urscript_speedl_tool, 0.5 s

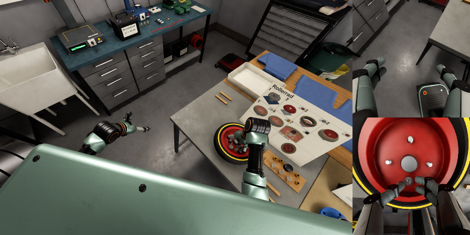R 324 699 236, 0 100 0, 72 0 -69, 21, tips 0 -22 145, 12 15 146, -12 17 146. L -211 646 342, 25 79 56, 92 0 -40, 107, tips 0 63 145, 12 -61 147, -12 -62 147. Base. Camera 797, 0 86 51, 100 0 0

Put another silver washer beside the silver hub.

speedl(in_tool([0.088, 0.212, -0.049, 0.00, 0.00, 0.09]), a=5) # right
rq_move(204) # right
set_thumb([0.000, -0.003, 0.000]) # right
set_index([0.000, 0.002, 0.000]) # right
set_middle([0.000, 0.000, 0.000]) # right
speedl(in_tool([0.001, 0.002, 0.000, 0.00, 0.00, 0.00]), a=5) # left
rq_move(39) # left
set_thumb([0.000, 0.000, 0.000]) # left
set_index([0.000, 0.000, 0.000]) # left
set_middle([0.000, 0.000, 0.000]) # left
set_base([0.000, 0.000, 0.000])
